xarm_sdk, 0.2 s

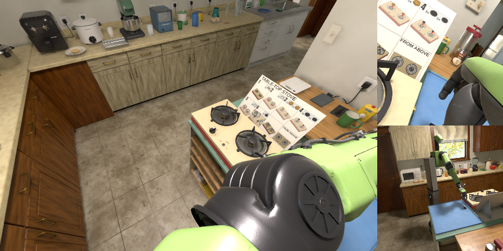R 49 -623 968, -3 -36 -93, -33 -88 35, 33, tips 15 13 124, 15 80 125, 6 43 74, -10 40 66. Base. Head -45 50. Camera 105 -55 1671, 46 -45 -77, -71 -71 0
arm.set_servo_cartesian([48.6, -623.1, 968.0, 159.6, -5.2, -18.5])
arm.set_gripper_position(294)
arm.move_thumb(15.0, 13.2, 124.4)
arm.move_index(15.2, 79.5, 125.1)
arm.move_middle(6.4, 43.3, 73.8)
arm.move_ring(-9.9, 40.3, 66.1)
base.move(0.0, 0.0, 0.0)
head.move(-44.9, 49.9)

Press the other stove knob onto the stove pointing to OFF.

arm.set_servo_cartesian([19.7, -644.4, 947.8, 162.9, -7.3, -21.2])
arm.set_gripper_position(293)
arm.move_thumb(14.6, 12.6, 124.4)
arm.move_index(14.8, 80.1, 125.1)
arm.move_middle(6.4, 43.5, 73.6)
arm.move_ring(-10.0, 40.6, 65.9)
